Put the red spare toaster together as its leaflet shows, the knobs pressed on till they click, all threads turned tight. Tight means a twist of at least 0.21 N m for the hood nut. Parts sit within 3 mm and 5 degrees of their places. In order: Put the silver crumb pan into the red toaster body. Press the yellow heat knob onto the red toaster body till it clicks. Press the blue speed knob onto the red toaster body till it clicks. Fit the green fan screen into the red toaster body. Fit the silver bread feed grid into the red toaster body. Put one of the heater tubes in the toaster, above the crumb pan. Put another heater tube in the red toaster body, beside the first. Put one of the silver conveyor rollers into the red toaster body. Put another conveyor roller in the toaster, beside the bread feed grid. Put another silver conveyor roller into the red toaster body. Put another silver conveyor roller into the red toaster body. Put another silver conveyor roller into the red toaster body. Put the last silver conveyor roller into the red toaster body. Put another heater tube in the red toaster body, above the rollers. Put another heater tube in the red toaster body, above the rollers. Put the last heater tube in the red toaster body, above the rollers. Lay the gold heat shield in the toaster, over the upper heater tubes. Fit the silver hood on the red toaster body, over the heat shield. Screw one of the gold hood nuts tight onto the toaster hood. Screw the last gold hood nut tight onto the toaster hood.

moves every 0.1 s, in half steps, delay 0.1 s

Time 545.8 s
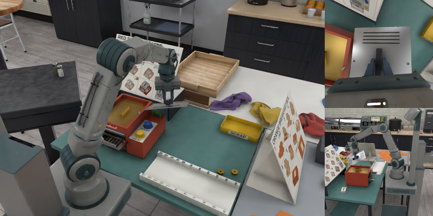C536 R504681506506600499600494493026e461589434

R369504492500530512500
R362518489499532514500
R388522490500532512500
R420524481498528508500
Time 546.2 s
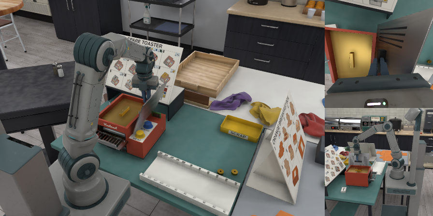C536 R478680506503600501595497470007e448584429

R459518489499518505500
hold
hold
R503500501500500500500 B500500500
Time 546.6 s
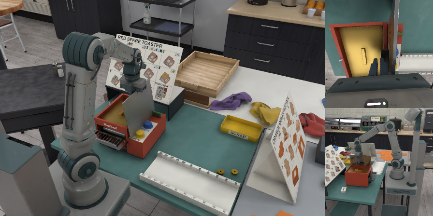C536 R470680503502600500592498460007e446583428

hold
R499502503
hold
hold
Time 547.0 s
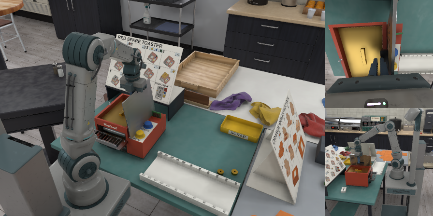C536 R470680503503600499591497460007e445583428

R497500502
R491498505
R488496507
R484494509
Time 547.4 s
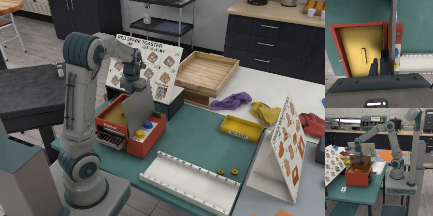C536 R469680504502600500591498460007e445583428

R482494508
R480492509499498498500
R478490510496488493500
R475488512492476486500
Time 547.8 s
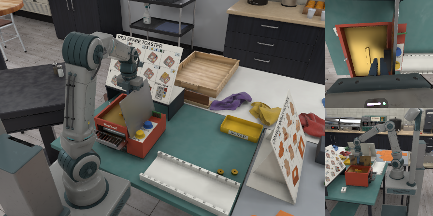C536 R465679506503600499592497461007e444583428

R475490512490470483500
R475490509487470482500
R480492509486470483500
R482492508486470483500
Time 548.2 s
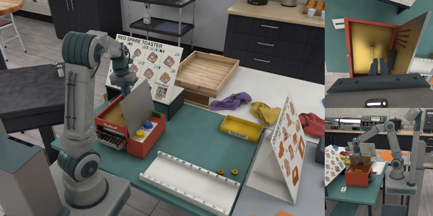C536 R460677508516599493597483481007e443584432

R485494506484470484500
R486496503484470484500
R490498503482470485500
R492498502481470483500
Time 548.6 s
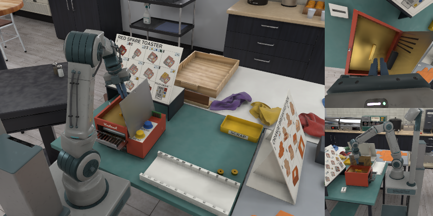C536 R457676509529595487596471504007e443585436

R494500501479472484500
R496500500479472487500
R497502499479472487500
R499502498477472488540
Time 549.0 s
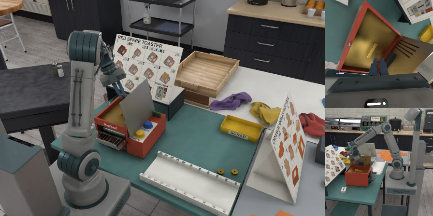C536 R456676510541589481589464528007e443587441

R501502497476474486540
R504502495474476487540
R506504494475476489540
R506504494473476490536
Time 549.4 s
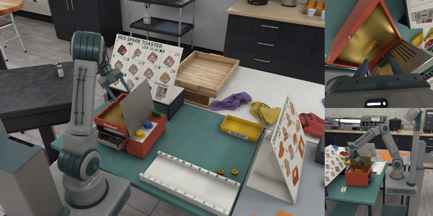C536 R456676509553581475579463550082e443589447

R508504493472476488500
R510506494471476489500
R512506493471478489500
R512506493472480491500
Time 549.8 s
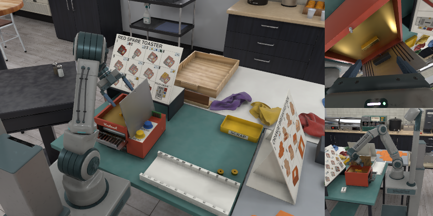C536 R458677508564571470566470569104e444592452

R512506493470480492500
R516506491467480491500
R516506491467482491500
R516506491467482491500
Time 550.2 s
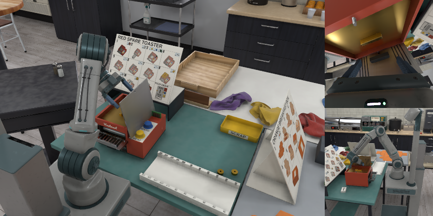C536 R461679506573560466554483583104e444595458

R516506491468484493500e510518526
R517504490468486493500
R510502494479492496500
R503500498492496498500
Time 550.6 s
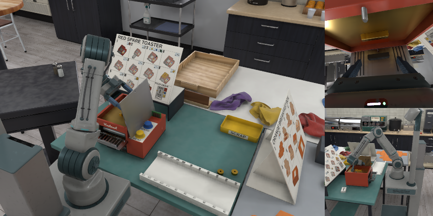C536 R464680504579548462544499590104e446598462

R500500500
hold
hold
hold
R514510492
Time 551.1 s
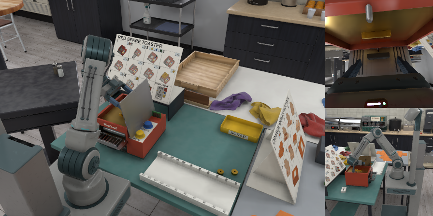C536 R464680504580547462543500590104e446598462

R526518485
R534522483499500498500
R531520485
R525516488
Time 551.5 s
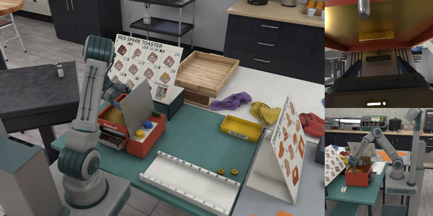C536 R470684501580546462543500590104e448598462

R519512489
R510506494
hold
hold
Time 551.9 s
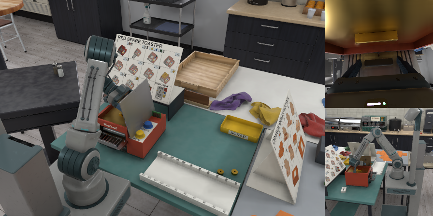C536 R472685500580546462543500590104e449598461

R500500500502500499460
R500500500500500500460
R500500500500500500460
R500500500500500500483
hold
